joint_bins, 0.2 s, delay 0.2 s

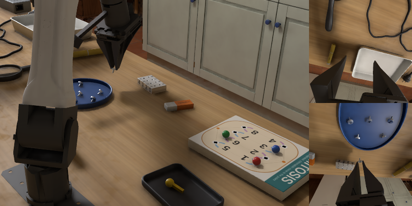R joints 37 23 90 52 96 19, 377 -64 62, 27 8 -96, -30 95 -1, 12. L joints 0 25 72 82 89 0, 399 297 127, 0 -2 -100, 1 100 -2, 75. Camera -174 -773 418, 62 64 -45, 73 -69 2

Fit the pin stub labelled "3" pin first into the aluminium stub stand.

119 114 155 88 127 112 32 128 128 128 128 128 128 255
